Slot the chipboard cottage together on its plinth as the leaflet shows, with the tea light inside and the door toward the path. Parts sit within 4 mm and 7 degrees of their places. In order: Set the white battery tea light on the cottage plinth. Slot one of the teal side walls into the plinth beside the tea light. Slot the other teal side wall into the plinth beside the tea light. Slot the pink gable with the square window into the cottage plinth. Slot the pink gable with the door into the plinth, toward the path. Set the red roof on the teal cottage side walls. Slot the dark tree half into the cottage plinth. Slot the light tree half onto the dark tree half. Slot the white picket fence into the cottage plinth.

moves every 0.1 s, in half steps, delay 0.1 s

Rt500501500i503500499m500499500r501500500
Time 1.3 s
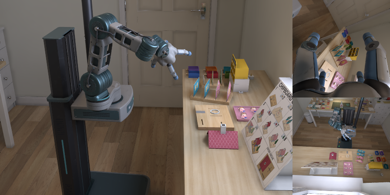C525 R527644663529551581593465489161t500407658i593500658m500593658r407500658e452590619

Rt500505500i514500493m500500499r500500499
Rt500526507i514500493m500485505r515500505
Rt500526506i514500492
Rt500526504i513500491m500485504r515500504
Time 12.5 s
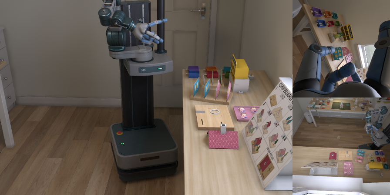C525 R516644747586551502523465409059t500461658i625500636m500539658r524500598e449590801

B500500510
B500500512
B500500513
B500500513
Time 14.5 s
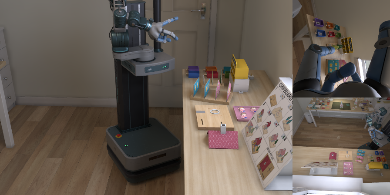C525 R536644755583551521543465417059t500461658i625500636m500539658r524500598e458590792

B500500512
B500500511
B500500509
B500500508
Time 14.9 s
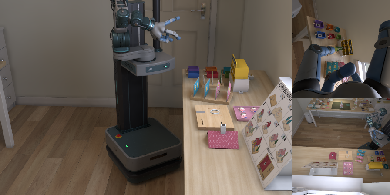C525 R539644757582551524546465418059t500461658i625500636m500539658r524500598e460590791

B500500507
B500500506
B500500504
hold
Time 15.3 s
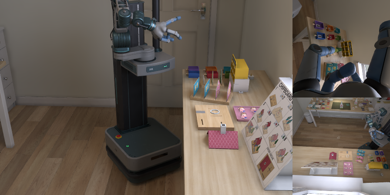C525 R541644758582551526548465419059t500461658i625500636m500539658r524500598e461590791

B500500501
hold
hold
hold
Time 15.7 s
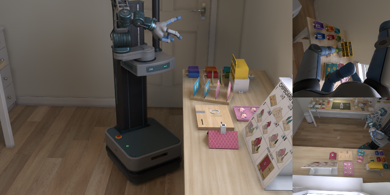C525 R541644758582551526548465419059t500461658i625500636m500539658r524500598e461590791

hold
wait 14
R513500502501504502500
R525500505501510502500
R540502510503516503500
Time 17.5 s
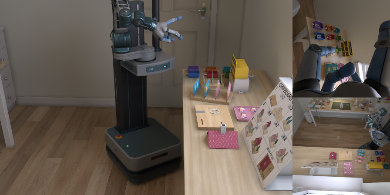C525 R543644758582552525546466418059t500461658i625500636m500539658r524500598e462590791

R556502513504522502500
R574502516505530503500
R588504520507536505500
R592504522507540505500
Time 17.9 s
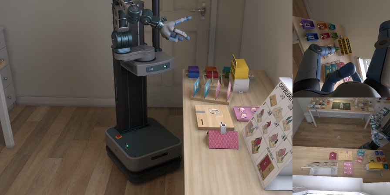C525 R556644761584553512532470410059t500461658i625500636m500539658r524500598e462589799

R592502519505540503500
R592502519505540503500
R592502519507540502500e513500460
R593500520506540500500e542496454
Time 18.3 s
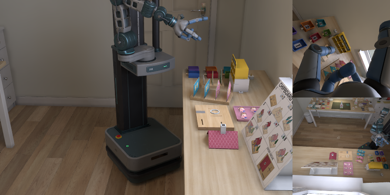C525 R576646764582556492506476403059t500461658i625500636m500539658r524500598e460589800

R593500523506538500500e572498455
R596502521507538499500e597500457
R596504521507540499500e620502462
R595502522507540499500e636504474
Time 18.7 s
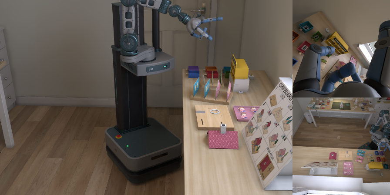C525 R596646768577558473480482404059t500461658i625500636m500539658r524500598e474589790

R596502521507540499500e647506494
R596502521506540500500
R598504522504540499500
R595504522506540498500
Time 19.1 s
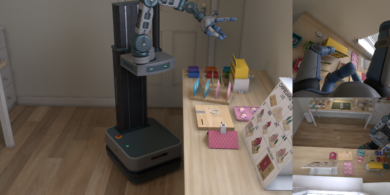C525 R615647772566560456453487412059t500461658i625500636m500539658r524500598e503590789

R596506521506538498500
R596512521505538496500
R596520521505540496500
R595534519506538495500
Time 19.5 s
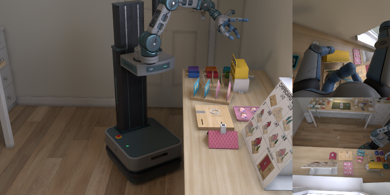C525 R635648775553562442431492428059t500461658i625500636m500539658r524500598e534598799

R593548520506538495500
R585564517503534495500
R577580516502530496500e619564559
R562592511502526496500e597558549
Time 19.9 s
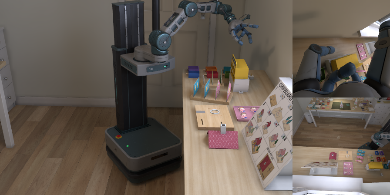C525 R653659779538564433414497449059t500461658i625500636m500539658r524500598e565611813

R550600510502520496500e576564537
R538606507503514497500
R527608504502510499500
R518602503500506497500
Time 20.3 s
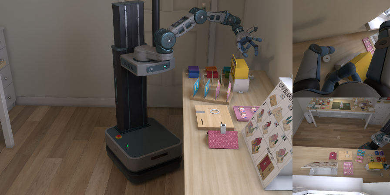C525 R663681781529565429408499461059t500461658i625500636m500539658r524500598e582625821

R513590502500502497500
R506572500500502500500
R503556500
R501540502
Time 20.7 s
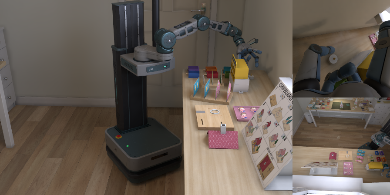C525 R665698781527564428407499464059t500461658i625500636m500539658r524500598e588636823

R499524498
R499514498
R501508502
hold
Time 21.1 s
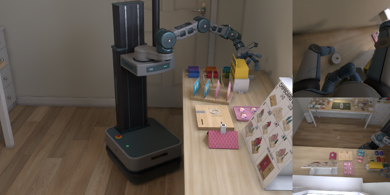C525 R665704781527564428407500464059t500461658i625500636m500539658r524500598e588639823

hold
hold
R500508494502500499500
R501516492
R501528492
